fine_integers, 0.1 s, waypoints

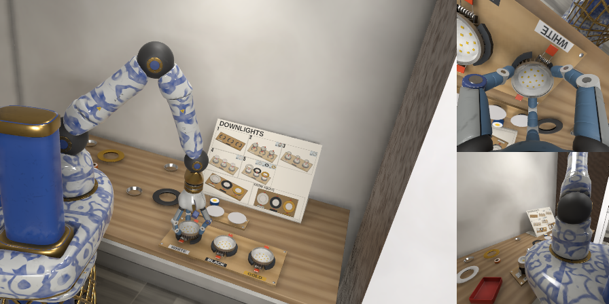R 118 -365 44, 1 0 -100, 28 96 0, 66, tips 0 -42 146, 35 20 146, -36 20 146. Base. Camera -986 -443 899, 89 -1 -45, 5 -99 13
11830,-36490,4416,4479,31027,18,6627,0,-4175,14606,3548,2002,14582,-3567,2002,14619,0,0,0

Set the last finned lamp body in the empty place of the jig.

11775,-36582,3694,4336,31050,11,5150,0,-2682,14251,1665,1008,14000,-1616,937,14049,74,36,-3
